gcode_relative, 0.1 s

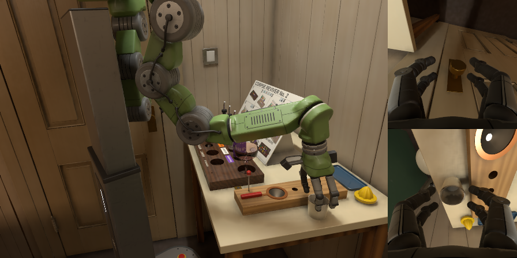R 337 -467 67, 14 -9 -99, 54 84 0, 63, tips 19 -39 147, 18 39 146, -18 40 146, -18 -39 146. L 211 424 151, 6 25 -97, -97 22 0, 65, tips 18 40 147, 18 -41 147, -18 -40 147, -18 40 147. Base. Camera -242 -812 529, 45 81 -36, 86 -51 -7

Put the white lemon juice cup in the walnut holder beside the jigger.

T1 G91 G1 X-0.4 Y0.3 Z-4.5 A0.0 B0.0 C0.0 S46.9
T1 M100 (thumb) 0.0 4.7 0.0
T1 M100 (index) 0.0 -4.6 0.0
T1 M100 (middle) 0.0 -4.6 0.0
T1 M100 (ring) 0.0 4.6 0.0
T2 G91 G1 X0.0 Y0.0 Z0.0 A0.0 B0.0 C0.0 S64.7
